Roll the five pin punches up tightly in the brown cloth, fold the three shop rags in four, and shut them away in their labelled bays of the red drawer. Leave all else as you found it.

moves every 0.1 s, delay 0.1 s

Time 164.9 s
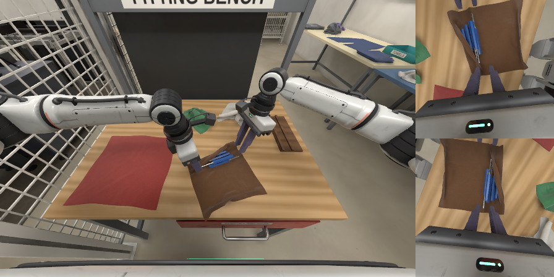C549 R533610336482598492465501594027e603550291 L492610315518598506535499406027e407540293 E500549

R496495525 L489495519
hold
hold
hold
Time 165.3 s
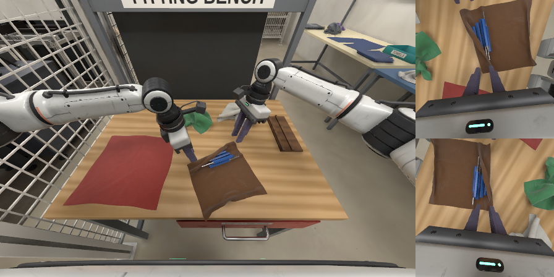C549 R531608345480598492465501594027e595549295 L488608322520598507535499406027e404539291 E500549

hold
hold
L501508498500500501500
L502516496499500503497
R500500501 L501519496499500503500
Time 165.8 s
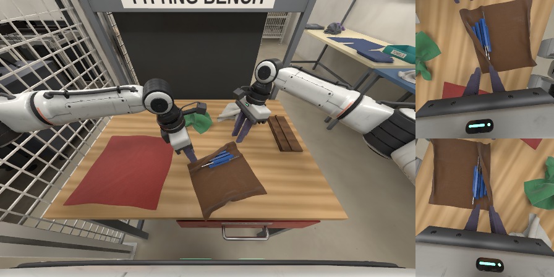C549 R532608345480598493465500594027e596549295 L488610322519598507535500406027e404540291 E500549

L501518496499500503500
L501519496499500503500
L501518496499500503500
L501513497
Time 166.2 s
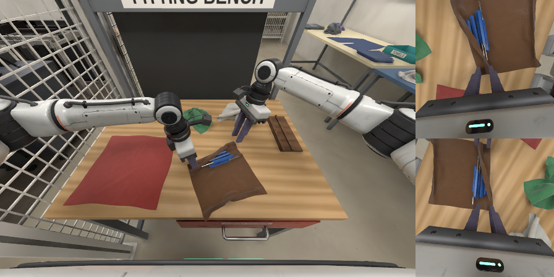C549 R532608345480598493465500594027e596549295 L489618320514599505534500406024e408544293 E500549

L501509498
L500507499
L499506500
L500507500
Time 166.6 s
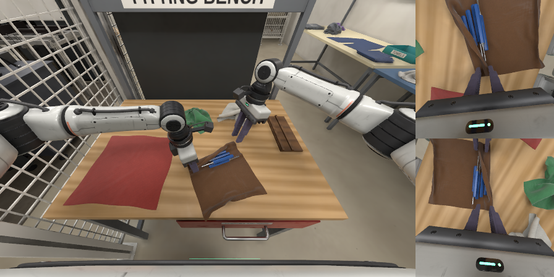C549 R532608345480598493465500594027e596549295 L489623319513599505535500406024e409546293 E500549

L500507500
L500504500500500500497
L500501500500500500496
L500500500500500500509
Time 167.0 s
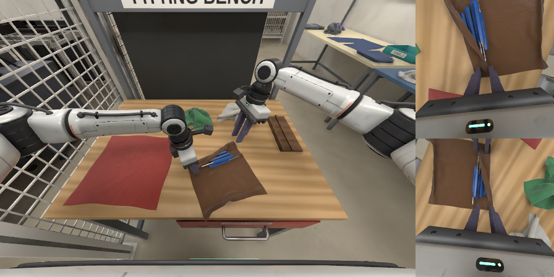C549 R531608345480598493465500594027e596549295 L489626319513599505535500406024e409547293 E500549

hold
hold
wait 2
L501499499500500500495
L501500498500500500490
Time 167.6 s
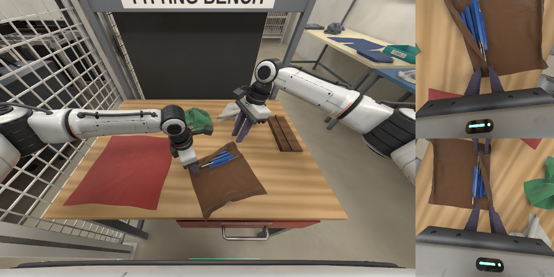C549 R532608345480598493465500594027e596549295 L489626319513599505534500406023e409547293 E500549

L501500498500500500490
L501500497500500500490
L501500497500500500497
L501500498500500500495
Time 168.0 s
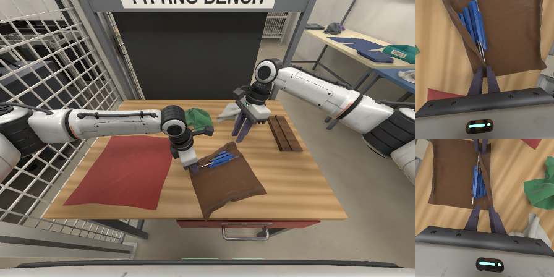C549 R532608345480598493465500594027e596549295 L489625318513599505535500406013e409547293 E500549

L501500498500500500495
L500500498
L500500498
hold
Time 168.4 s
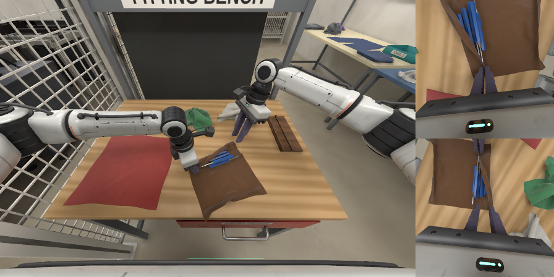C549 R532608345480598493465500594027e596549295 L490625317513599505535500406005e409547293 E500549

hold
L500500501500500500495
hold
L500500500
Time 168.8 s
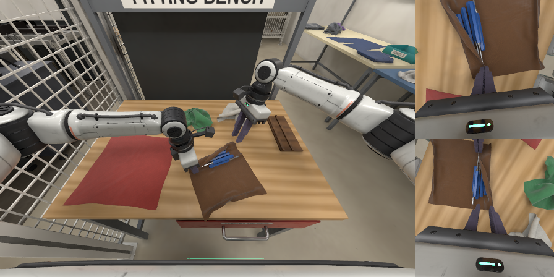C549 R532608345480598493465500594027e596549295 L490625317513599505535500406002e409547293 E500549

hold
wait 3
L500497501
L499493502e500493501
L499491503
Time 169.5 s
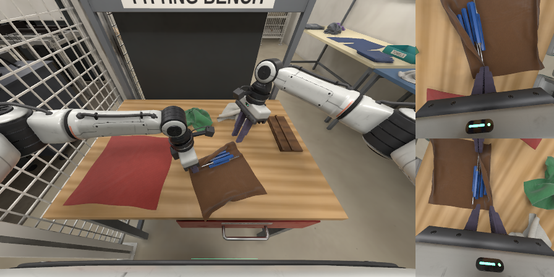C549 R532608345480598493465500594027e596549295 L490624317513599505535500406002e409547293 E500549

L499491502
L499491503
L499491503
L499492505
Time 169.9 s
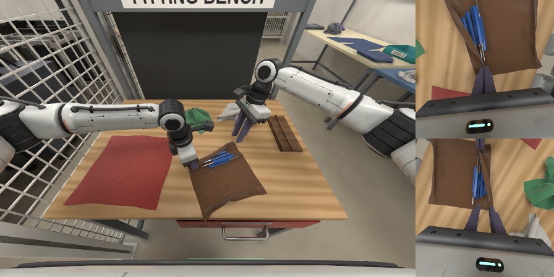C549 R532608345480598493465500594027e596549295 L489620318513599505535500406002e409544293 E500549

L498492508
L498491510
L498492509
L499495505
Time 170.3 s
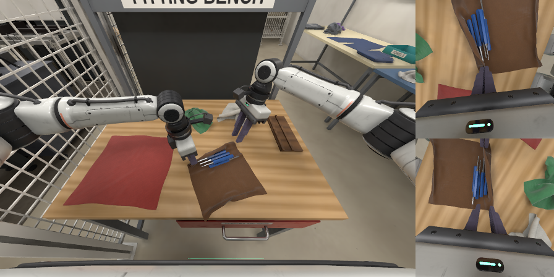C549 R532608345480598493465500594027e596549295 L488617322513599505535500406002e409542294 E500549

hold
hold
hold
L497501507
L494501515
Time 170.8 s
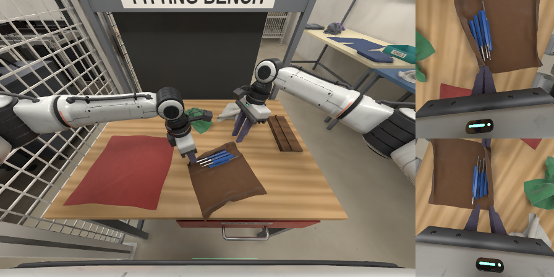C549 R532608345480598493465500594027e596549295 L488616322513599505535500406002e409542294 E500549

L493500518
L493500517
L495503514
L496506511
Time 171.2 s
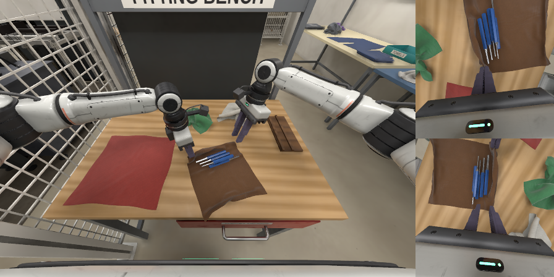C549 R532608345480598493465500594027e596549295 L485616329513599504535500406002e409542294 E500549

L496506509
L495506509
L495506509
L496506509
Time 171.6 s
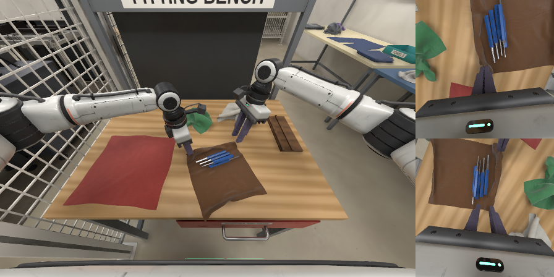C549 R532608345480598493465500594027e596549295 L483618334513599504534500406002e409544294 E500549

L497506507
L498507505
L498507504
L498506504
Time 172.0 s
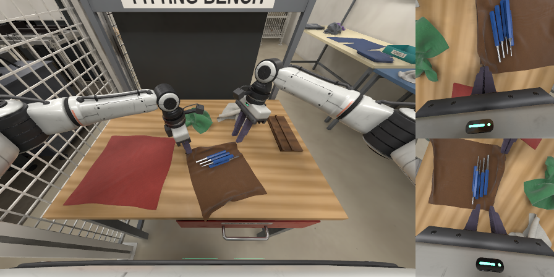C549 R532608345480598493465500594027e596549295 L482621337513599505535500406002e410545294 E500549

L498505504e502500501
L499505504e502499501
L499503503
L500501501
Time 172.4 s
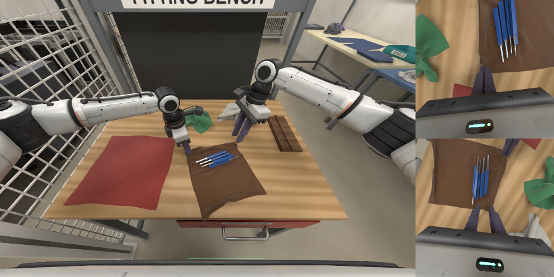C549 R532608345480598493465500594027e596549295 L481624339513599505535500406002e411546294 E500549

hold
hold
R499513505501500498500
R497527511501500496503
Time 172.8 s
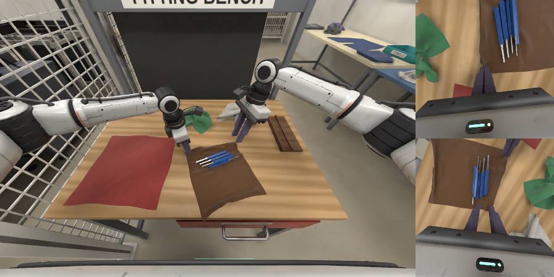C549 R531609345481598493465500594027e596549295 L481624339513599505535500406002e411546294 E500549

R496532513501500496500
R497530512502500496500
R499524507
R500518502
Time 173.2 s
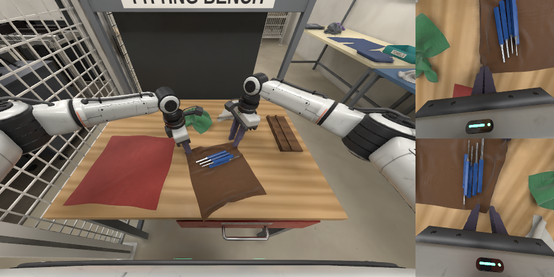C549 R530622350487599494465501594030e589553297 L481624339513599505535500406002e411546294 E500549

R500511501
R500506500
R500503500
hold
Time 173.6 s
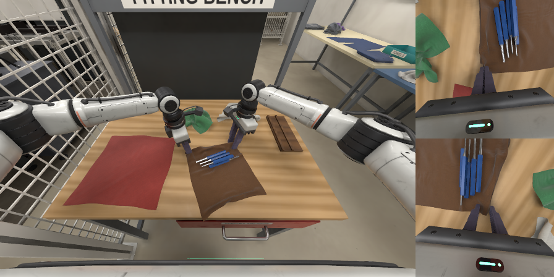C549 R530627350487599495465500594030e587556297 L481624339513599505535500406002e411546294 E500549

hold
R500501500500500500494
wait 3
R500501500500500500497
hold
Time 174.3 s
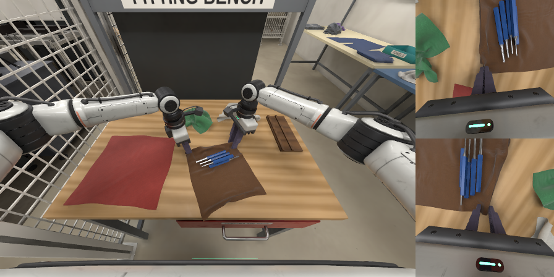C549 R530627350487599495465500594021e587556297 L481624339513599505535500406002e411546294 E500549

R500501500500500500496
hold
hold
hold
R500501500500500500493
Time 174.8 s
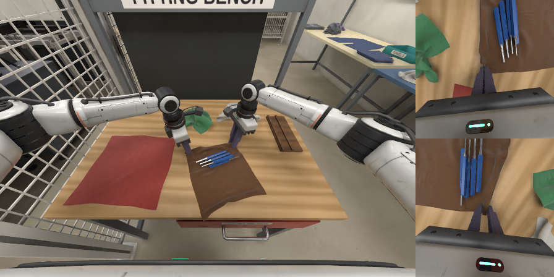C549 R530627350487599495465500594017e587556297 L481624339513599505535500406002e411546294 E500549

hold
hold
hold
R500501500500500500497
hold
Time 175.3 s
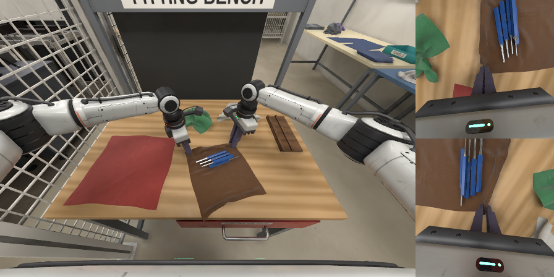C549 R530627350487599495465500594006e587556297 L481624339513599505535500406002e411546294 E500549

hold
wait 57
R501497499 L501495497
R501493497 L503490493
R500490497 L503488491
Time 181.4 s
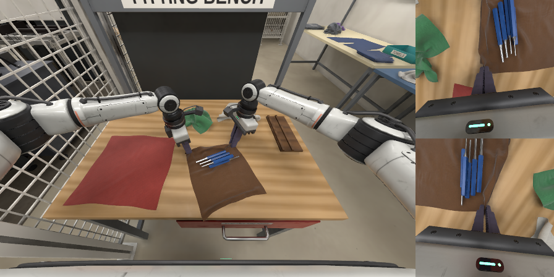C549 R530626350487599495465500594006e588556297 L481623338513599505535500406002e410545294 E500549

R500490496 L503490491
R500492495 L503492490
R501493493 L505493487
R501493492 L506494486
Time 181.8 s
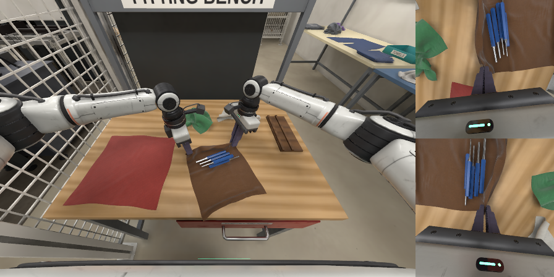C549 R530622348487599495465500594006e590554296 L483618333513599505535500406002e409543294 E500549

R501493492e508494498 L505495486
R501496491 L505499486
R502500490 L506503486
R502502489500500500495 L506505486
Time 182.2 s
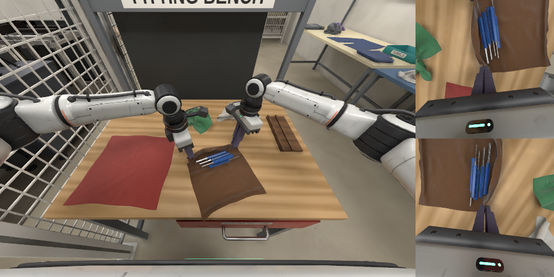C549 R531620344487599495465500594004e593552295 L485617327513599505535500406002e409543293 E500549

R502501491 L505504487
R501501495 L503502492
R500501498499500500500
hold
